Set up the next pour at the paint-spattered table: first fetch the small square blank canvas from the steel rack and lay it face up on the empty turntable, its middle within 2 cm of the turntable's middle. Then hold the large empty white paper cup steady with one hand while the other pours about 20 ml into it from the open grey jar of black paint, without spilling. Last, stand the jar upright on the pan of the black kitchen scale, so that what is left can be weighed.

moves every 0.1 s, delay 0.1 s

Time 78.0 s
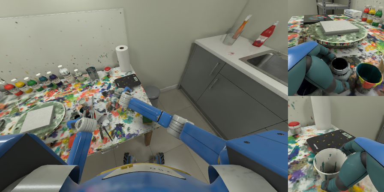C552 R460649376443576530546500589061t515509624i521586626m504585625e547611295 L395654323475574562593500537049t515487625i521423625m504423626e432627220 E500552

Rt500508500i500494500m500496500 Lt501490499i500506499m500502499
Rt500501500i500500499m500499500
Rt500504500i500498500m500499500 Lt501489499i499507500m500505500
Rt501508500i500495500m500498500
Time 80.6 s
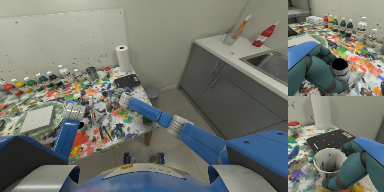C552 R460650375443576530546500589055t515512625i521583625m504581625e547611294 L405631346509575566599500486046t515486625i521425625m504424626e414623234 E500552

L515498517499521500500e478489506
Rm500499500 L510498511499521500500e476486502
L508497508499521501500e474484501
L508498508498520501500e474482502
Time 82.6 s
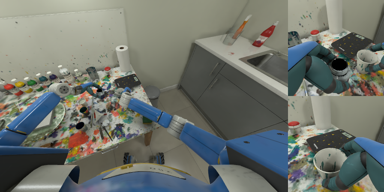C552 R460650375443576530546500589055t515512625i521583625m504581625e548611294 L428631362559581496502494400046t515486625i521425625m504424626e383592260 E500552

L522499508494511509500
R501498499 L528499510492505514500
L530499511491502517500
L527499510491500519500
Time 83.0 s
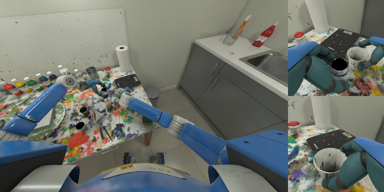C552 R460650375443577530546500589055t515512625i521583625m504581625e548611294 L436632365547586481489484402046t515486625i521425625m504424626e387589273 E500552

L523499509491500519500
L519498507491500519500
L515498506491500519500
L512499504492500519500
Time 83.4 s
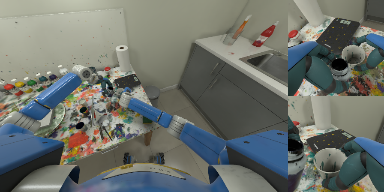C552 R460650375443576530546500589055t515512625i521583625m504581625e547611294 L443633369524592469494469405046t515486625i521425625m504424626e393585288 E500552

L510499503491500519500
L509500503491500518500
L508499503491500517500
L508499502492500516500
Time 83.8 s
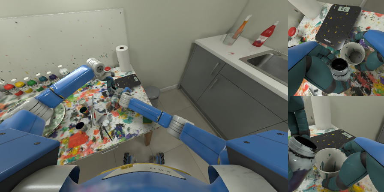C552 R460650375443576530546500589055t515512625i521583625m504581625e547611294 L446633370501590457504457410046t515486625i521425625m504424626e402581299 E500552

L507498502493500515500
L505498501495500512500
L504498501496500509500
L503498500498500505500
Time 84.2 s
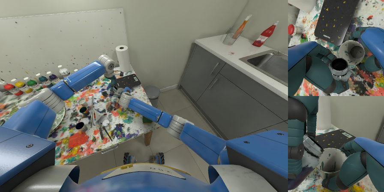C552 R460650375443576530546500589055t515512625i521583625m504581625e547611294 L447633371485585449512450414046t515486625i521425625m504424626e409579306 E500552

hold
L500498498500500501500
hold
L501498499
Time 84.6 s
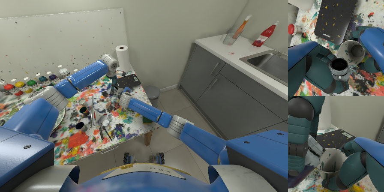C552 R460650375443576530546500589055t515512625i521583625m504581625e547611294 L447633371482583448514449415046t515486625i521425625m504424626e410578307 E500552

hold
hold
hold
hold
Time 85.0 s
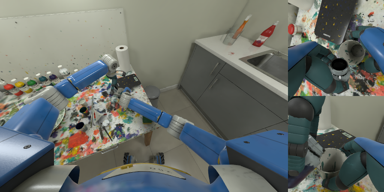C552 R460650375443576530546500589055t515512625i521583625m504581625e547611294 L447633371482583448514449415046t515486625i521425625m504424626e411578307 E500552

Rt499503500i500498500 L502499499498500503500
Rt500507499i499496500m500498500 L504499500496500507500
Rt500511499i499493500m500497500 L506499501494500512500
Rm500496500 L506498502493500515500
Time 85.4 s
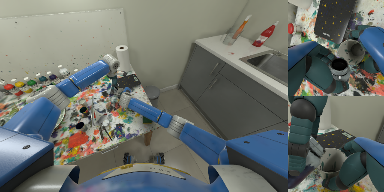C552 R460650375443577530546500589053t515513624i521582625m504581625e547611294 L448633371477580445517447417046t515486625i521425625m504424626e416577311 E500552

Ri500493499m500495499 L506498502492500517500
Rt500506500i500495500m500497500 L506498501491500517500
Rt500504500i500497500m500498500 L505499501492501517500
Rt500503500i500498500m500499500 L505498501492501516500
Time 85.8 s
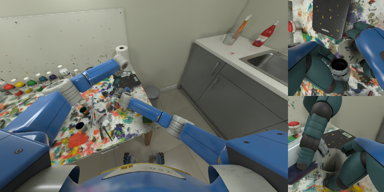C552 R460650375443576530546500589051t515514624i521581625m504579625e547611294 L449633372461566436530443423046t515486625i521425625m504424626e429575317 E500552

Rt500502500i500499500 L504498500493500514500
L504498500494500512500
Rt500501500 L503498500496500510500
Ri500499500m500500499 L502497500497500507500
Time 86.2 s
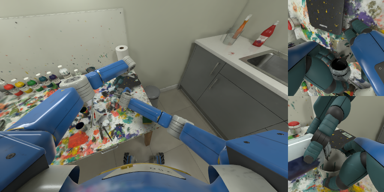C552 R459650375443576530546500589052t515514625i521581626m504579625e547611294 L450632372450552430540442429046t515486625i521425625m504424626e442574320 E500552

hold
Rt500501500
Rm500500501
Ri500500499
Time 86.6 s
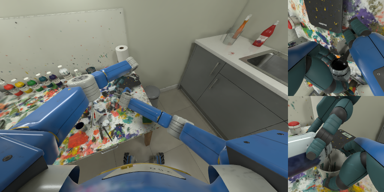C552 R459650375443576530546500589052t515513625i521581626m504579625e547611294 L450632372448548429542443430046t515486625i521425625m504424626e444573320 E500552

Rt501502500i500499500 L501499498
Rm500499500
hold
hold
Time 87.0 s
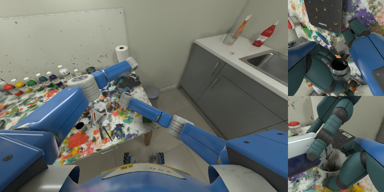C552 R459650375443576530546500589053t515513625i521582626m504580626e547611294 L450632372448548429542443430046t515486625i521425625m504424626e444574320 E500552

hold
hold
hold
hold
